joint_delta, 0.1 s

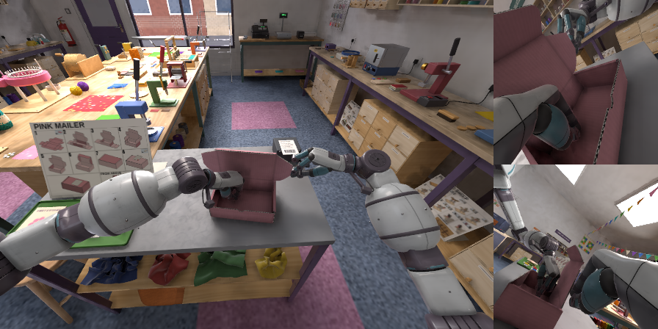R joints 42 33 -7 97 112 -70 -65, 672 -169 139, 16 72 -67, 15 65 74, 0, tips 20 47 154, 26 62 154, 9 54 93. L joints 68 46 -63 115 50 -52 11, 651 50 22, 13 -7 -99, -61 78 -13, 0, tips 18 -54 151, 26 -64 155, 9 -56 79. Torso joints 484. Base. Head 0 42. Camera 191 0 605, 75 0 -67, 0 -100 0

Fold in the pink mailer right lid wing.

R480501505523492516510501t501504499i500502500m500500499 L490494493480493515491500t508472487i505532484m500500500 T499 B500500500
